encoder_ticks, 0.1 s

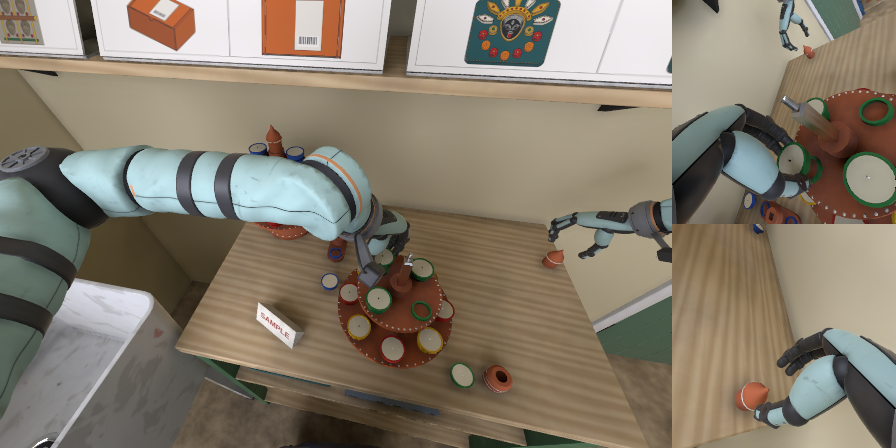R joints 70 88 -77 72 151 -53 -47, 562 -474 836, 0 0 -100, 77 64 0, 45, tips 12 10 105, 18 68 106, 3 68 105. L joints 97 42 -69 118 87 -80 75, 440 -55 943, 1 0 -100, -64 77 -1, 32, tips 13 -16 104, 18 -61 105, 3 -61 105. Torso joints 174. Base. Camera 193 3 1288, 67 5 -74, 6 -100 -1
2842,3047,1171,2868,3769,1445,1518,45,12,10,105,18,68,106,3,68,105,3153,2523,1261,3394,3035,1141,2901,32,13,-16,104,18,-61,105,3,-61,105,174,0,0,2048

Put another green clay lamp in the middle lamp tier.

2842,3047,1171,2868,3768,1445,1519,45,13,10,105,18,69,106,3,68,105,3144,2522,1258,3395,3024,1145,2900,17,14,-27,103,18,-53,103,3,-59,104,174,0,0,2048
